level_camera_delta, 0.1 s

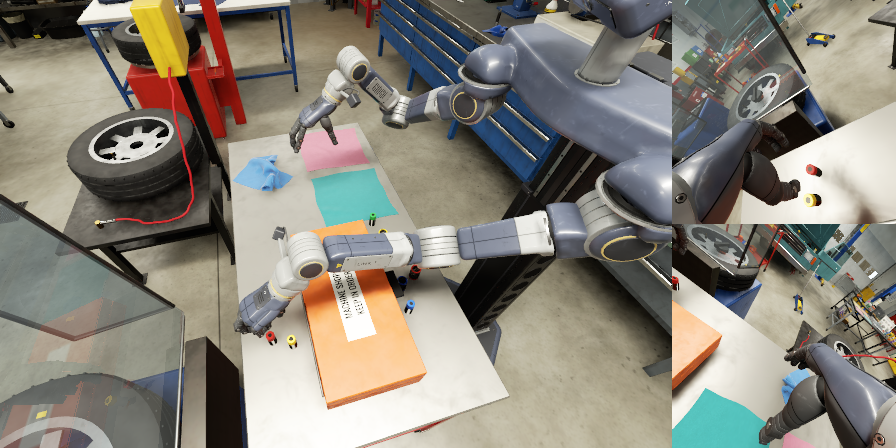R -66 545 750, 0 100 0, -97 0 -26, 96, tips 15 -12 123, 21 106 124, 4 106 125, -13 107 122, -28 104 102. L -166 667 272, 0 100 0, 92 0 40, 52, tips 15 -16 124, 24 -82 125, 6 -82 125, -10 -40 65, -21 -39 59. Base. Camera 817, -1 77 63, 100 1 0

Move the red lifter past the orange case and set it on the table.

R500500500500500500500 L496537499500499500501t500502500i500501500m500502501r500500501l499500501
